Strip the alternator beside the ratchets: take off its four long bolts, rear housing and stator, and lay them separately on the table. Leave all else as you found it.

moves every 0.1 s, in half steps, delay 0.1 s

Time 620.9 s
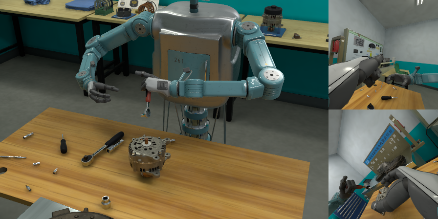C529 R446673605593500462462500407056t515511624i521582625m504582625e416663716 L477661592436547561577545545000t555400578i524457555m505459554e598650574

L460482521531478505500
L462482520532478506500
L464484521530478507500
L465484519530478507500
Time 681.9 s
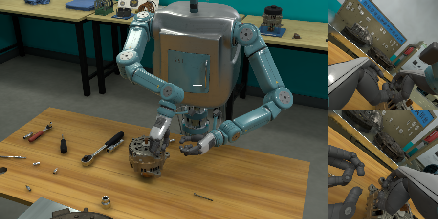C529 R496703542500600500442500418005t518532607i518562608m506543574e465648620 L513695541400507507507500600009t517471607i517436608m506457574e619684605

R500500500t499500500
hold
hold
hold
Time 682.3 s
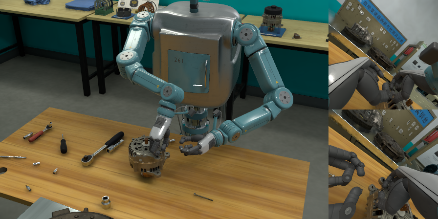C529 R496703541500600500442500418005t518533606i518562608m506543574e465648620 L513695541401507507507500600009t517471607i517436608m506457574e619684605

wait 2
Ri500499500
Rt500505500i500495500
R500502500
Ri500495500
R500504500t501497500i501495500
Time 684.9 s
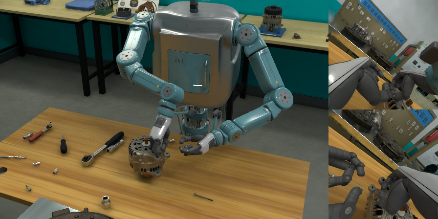C529 R496703542500600500442500418000t517535607i519554609m506545563e465648620 L513695541400507507507500600009t517471607i517436608m506457574e619684605

R498490499t502513492i503488491
R498488499t502515491i503487490m500500501
R500492500t502514491i502488491m500500501
Rt502509494i502492494
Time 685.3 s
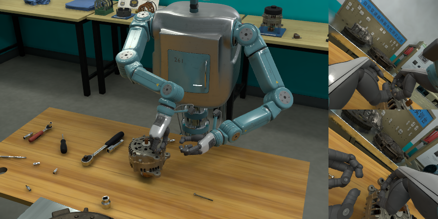C529 R496701542500600500442500418000t517536607i519554608m506545562e464647619 L513695541400507507507500600009t517471607i517436608m506457574e619684605

hold
Ri501492495
hold
R502496501
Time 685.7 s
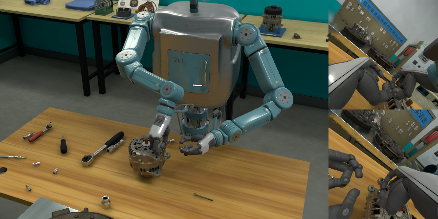C529 R496701542500600500442500418000t517536607i522553607m506546562e464647619 L513695541401507507507500600009t517471607i517436608m506457574e619684605

R502490501t502511493i499491494
R503480499t502513492i498489493
R500474500t502514491i500488492
R500472500t502513492i502489493 L496500500
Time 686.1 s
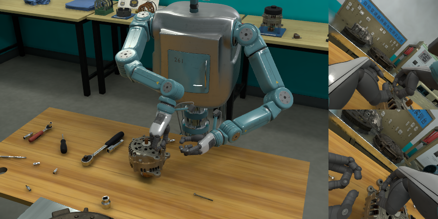C529 R496699541500600500442500418000t517535607i520553608m506546562e464646619 L513695541400507507507500600009t517471607i517436608m506457574e619684605

R497474501t502510495i501492495 L487500501
R500474500 L473502501
R500474500i500492495 L464504501
R500480500t501509495e497482497 L459502503
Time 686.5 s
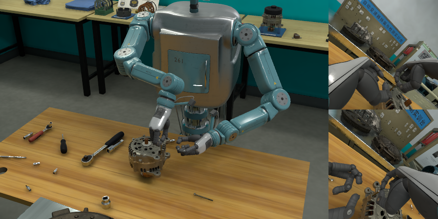C529 R496693542500600500442500418000t518536607i522553608m506546562e463643619 L509695541400507507507500600009t517471607i517436608m506457574e616685605

R498486499e497482497 L457502503
R498492499e498488499 L459504503
Re500496500 L462502502
L466502502
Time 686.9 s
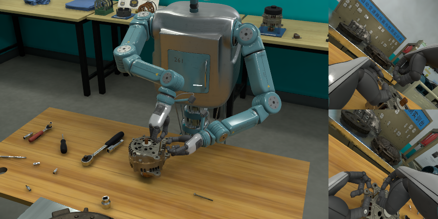C529 R496690541500600500442500418000t517536607i519554608m506546562e463640618 L500695541401507507507500600009t517471607i517436608m506457574e607689606

L471502502
L478502501
L484502502
L491500500
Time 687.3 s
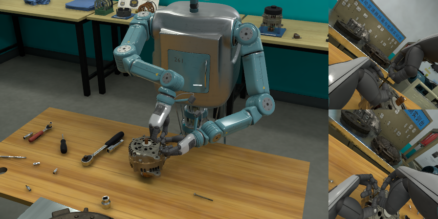C529 R496690541500600500442500418000t517536607i519554608m506546562e463640618 L494696542401507507507500600009t517471607i517436608m506457574e601690606

hold
L500500500
hold
Lt500497500i500503500
Lt501495500i501505500
Li501506500
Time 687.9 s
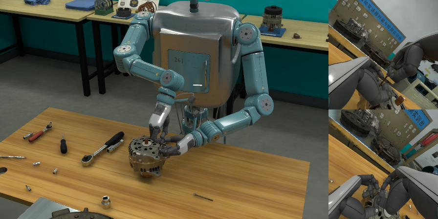C529 R496690542500600500442500418000t517536607i519554608m506546562e463640618 L494696542401507507507500600009t517470607i518436608m506457574e600691607

Lt500497500i501506500
Li501506500
Lt500499500i501506500
Lt500498499i501506499
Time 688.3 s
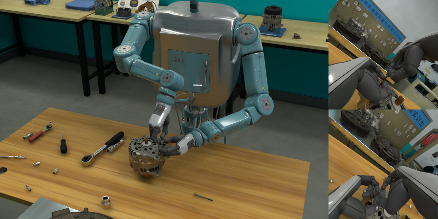C529 R496690542500600500442500418000t517536607i519554608m506546562e463640618 L494696542400507507507500600000t518465607i519443608m506457574e600691607

Lt500497499i500504499
Lt500496500i500500499
Lt500498498i500504497
Lt501494496i502508495m500500497
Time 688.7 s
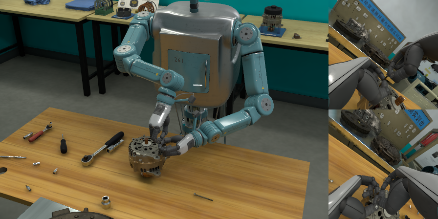C529 R496690542500600500442500418000t517536606i519554608m506546562e463640618 L494696542400507507507500600000t518464607i519447608m506457574e600691607

Lt501491494i502511493
Li501510494m500500497
Rt502510494i501491494 Li500510494m500500497
Rt502509495i501492495 Lt501491496m500500497
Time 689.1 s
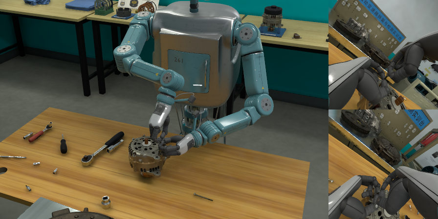C529 R496690542500600500442500418000t517536606i519554608m506546562e463640618 L494696542401507507507499600000t518462605i521449607m506457571e600691607

Lm500500497
R500500500 Lm500500497
Rt501507496i501494496
Rt500502499i500498499 Lm500500497
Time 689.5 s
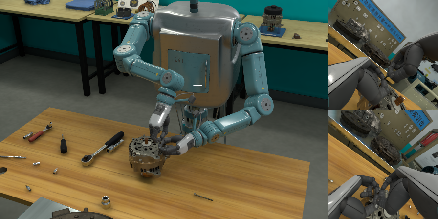C529 R496690542500600500442500418000t518536606i519554608m506546562e463640618 L494696542401507507507500600000t518462605i519449608m506457567e600691607

Rt500499500i500501500
Rt500498500i500502500
Rt500498500i500503500 Lm500499498
Rt500497500i499503500
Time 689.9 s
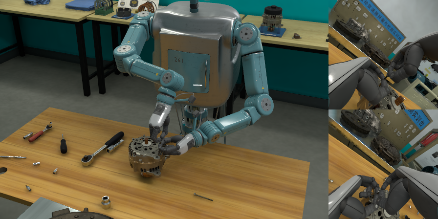C529 R496690542500600500442500418000t518535607i519554608m506546562e463640618 L494696542401507507507500600000t518462605i519449608m507457564e600691607

Rt500496500i499506500m500499502
Rm500498506
Rt500499500m500498507
Rt500502500m500499507
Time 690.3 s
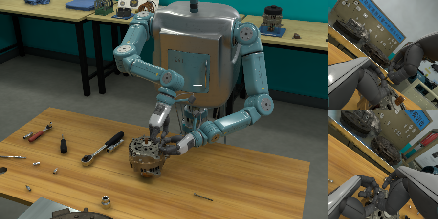C529 R496690542500600500442500418007t517530606i518560608m506544565e463640618 L494696542401507507507500600000t517462605i519449608m507456563e600691607

Rm500500503
Rm500500502
R500496500m500500502
R497488501
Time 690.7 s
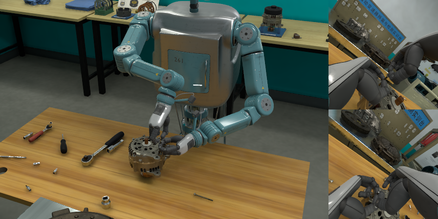C529 R496690542500600500442500418005t518532607i518561608m506543571e463640618 L494696542400507507507500600000t517462605i519449608m507456563e600691607

R493478501m500500502 L500498500
R487468501m500500502 L500490500
R479458502m500501502e478470501 L500482500
R470454504e467466505 L500472500
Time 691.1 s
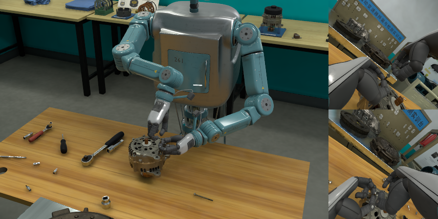C529 R494686542500600500442500418005t518532606i518562608m506543573e461638618 L494695542400507507507500600000t517462605i519449608m507456563e600691607

R463454505500496500500 L503464499498500499500
R470464508500488500500 L507464499499502493500
R481478513500480500500 L515468496499504487500
R494494517500472500500 L527478493498504479500
